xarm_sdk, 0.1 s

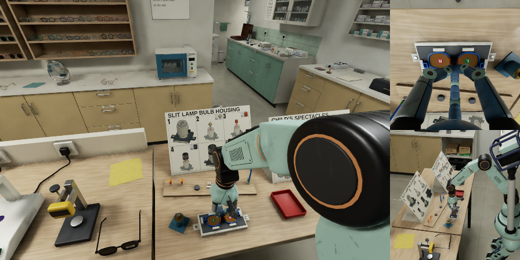R 434 151 54, -5 0 -100, 26 96 -2, 0, tips 0 -6 146, 5 3 147, -5 3 147. Base. Camera 57 217 660, 83 6 -56, 8 -100 0
arm.set_servo_cartesian([433.7, 150.8, 54.4, -179.0, -2.9, 164.7])
arm.set_gripper_position(0)
arm.move_thumb(0.0, -6.3, 146.2)
arm.move_index(5.3, 2.9, 146.6)
arm.move_middle(-5.2, 2.8, 146.8)
base.move(0.0, 0.0, 0.0)

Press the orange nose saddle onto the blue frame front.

arm.set_servo_cartesian([434.8, 149.8, 54.4, -178.8, -2.9, 164.7])
arm.set_gripper_position(245)
arm.move_thumb(0.0, 20.8, 127.5)
arm.move_index(-28.5, -16.0, 115.8)
arm.move_middle(28.1, -16.1, 116.1)
base.move(0.1, 0.0, 0.0)
